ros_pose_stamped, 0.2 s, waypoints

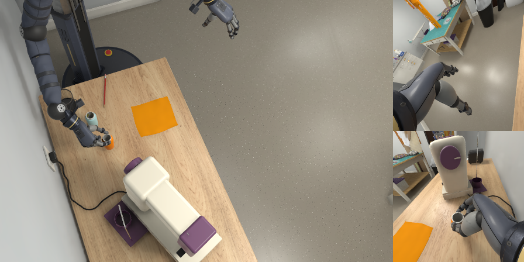R 349 -512 134, 54 45 -71, 64 -77 0, 14, tips 15 26 124, 15 68 125, 6 44 67, -10 40 59, -21 39 54. L 611 -21 403, 0 0 -100, -100 0 0, 96, tips 15 12 123, 21 -106 124, 4 -106 125, -13 -107 122, -28 -104 102. Camera 771 -959 1629, -6 38 -92, 92 37 9
right_pose: {position: {x: 0.3491, y: -0.5119, z: 0.1340}, orientation: {x: -0.869, y: -0.315, z: -0.358, w: 0.131}}
right_gripper: {position: 0.0144}
right_thumb: {thumb_x: 0.0151, thumb_y: 0.0263, thumb_z: 0.1239}
right_index: {index_x: 0.0153, index_y: 0.0678, index_z: 0.1252}
right_middle: {middle_x: 0.0063, middle_y: 0.0435, middle_z: 0.0668}
right_ring: {ring_x: -0.0097, ring_y: 0.0401, ring_z: 0.0593}
right_little: {little_x: -0.0211, little_y: 0.0392, little_z: 0.0538}
left_pose: {position: {x: 0.6109, y: -0.0210, z: 0.4028}, orientation: {x: 0.708, y: -0.707, z: -0.001, w: 0.000}}
left_gripper: {position: 0.0960}
left_thumb: {thumb_x: 0.0150, thumb_y: 0.0120, thumb_z: 0.1231}
left_index: {index_x: 0.0211, index_y: -0.1056, index_z: 0.1242}
left_middle: {middle_x: 0.0040, middle_y: -0.1062, middle_z: 0.1253}
left_ring: {ring_x: -0.0126, ring_y: -0.1069, ring_z: 0.1215}
left_little: {little_x: -0.0282, little_y: -0.1043, little_z: 0.1022}

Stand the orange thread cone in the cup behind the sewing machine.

right_pose: {position: {x: 0.3540, y: -0.5194, z: 0.1718}, orientation: {x: -0.873, y: -0.303, z: -0.360, w: 0.126}}
right_gripper: {position: 0.0006}
right_thumb: {thumb_x: 0.0161, thumb_y: 0.0353, thumb_z: 0.1219}
right_index: {index_x: 0.0163, index_y: 0.0578, index_z: 0.1232}
right_middle: {middle_x: 0.0063, middle_y: 0.0435, middle_z: 0.0638}
right_ring: {ring_x: -0.0098, ring_y: 0.0412, ring_z: 0.0571}
right_little: {little_x: -0.0211, little_y: 0.0402, little_z: 0.0525}
left_pose: {position: {x: 0.6104, y: -0.0205, z: 0.4033}, orientation: {x: 0.708, y: -0.707, z: 0.000, w: 0.000}}
